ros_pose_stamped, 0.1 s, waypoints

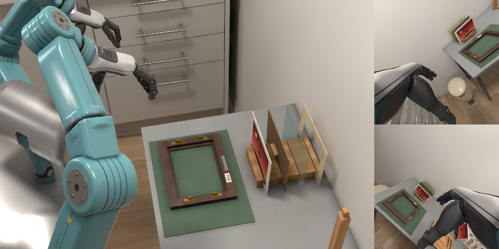R 341 70 410, 0 0 -100, 100 0 0, 96, tips 15 -12 123, 21 106 124, 4 106 125. L 308 478 228, 0 0 -100, -100 0 0, 96, tips 15 12 123, 21 -106 124, 4 -106 125. Base. Camera 319 -748 1176, 13 67 -73, 97 -23 -4
right_pose: {position: {x: 0.3408, y: 0.0698, z: 0.4102}, orientation: {x: 0.707, y: 0.707, z: -0.001, w: 0.001}}
right_gripper: {position: 0.0960}
right_thumb: {thumb_x: 0.0150, thumb_y: -0.0120, thumb_z: 0.1231}
right_index: {index_x: 0.0212, index_y: 0.1056, index_z: 0.1243}
right_middle: {middle_x: 0.0040, middle_y: 0.1063, middle_z: 0.1253}
left_pose: {position: {x: 0.3076, y: 0.4783, z: 0.2280}, orientation: {x: 0.707, y: -0.707, z: 0.001, w: 0.001}}
left_gripper: {position: 0.0960}
left_thumb: {thumb_x: 0.0151, thumb_y: 0.0120, thumb_z: 0.1231}
left_index: {index_x: 0.0212, index_y: -0.1057, index_z: 0.1242}
left_middle: {middle_x: 0.0041, middle_y: -0.1062, middle_z: 0.1253}
base: {forward: 0.0000, left: 0.0000, turn_left: 0.000}

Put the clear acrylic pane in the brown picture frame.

right_pose: {position: {x: 0.3401, y: 0.0680, z: 0.4105}, orientation: {x: 0.707, y: 0.707, z: 0.000, w: 0.000}}
left_pose: {position: {x: 0.3071, y: 0.4769, z: 0.2288}, orientation: {x: 0.707, y: -0.707, z: 0.000, w: 0.000}}
base: {forward: 0.0055, left: 0.0171, turn_left: 0.011}
